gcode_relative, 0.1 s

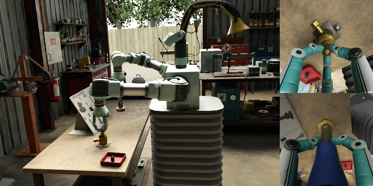R 441 -212 264, 0 0 -100, -69 73 0, 24, tips 0 -19 144, 18 10 144, -17 10 144. L 498 49 102, -1 0 -100, -12 -99 0, 11, tips 0 15 146, 12 -8 145, -11 -5 146. Base. Camera 23 1475 653, 16 -96 -22, -99 -15 -5

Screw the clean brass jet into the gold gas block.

T1 G91 G1 X0.0 Y0.0 Z0.0 A0.0 B0.0 C0.0 S9.3
T2 G91 G1 X0.0 Y0.5 Z-0.1 A-0.1 B0.0 C-11.7 S0.0
